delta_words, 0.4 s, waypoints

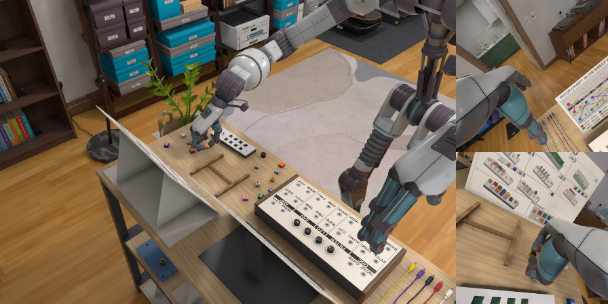R -89 912 1066, 0 100 -1, -87 0 -50, 3, tips 24 41 133, 27 74 135, 9 55 82. L 262 453 369, 0 100 0, 86 0 52, 119, tips 22 14 152, 30 -130 154, 6 -130 154. Base. Camera 936, -1 66 75, 100 1 0

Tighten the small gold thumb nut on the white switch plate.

R right 7 up 20 away 19 ccw 14 close 2t500503499i500498499m500500500 L right 0 B500500500
